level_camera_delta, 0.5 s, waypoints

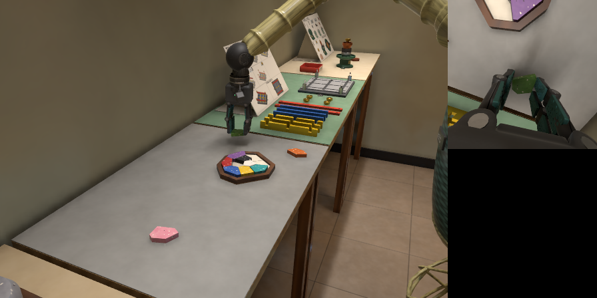R 46 460 1177, 0 100 0, -95 -1 30, 42. Camera 517, 0 42 91, 100 1 0

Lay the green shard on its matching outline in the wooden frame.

R496480418500586500496
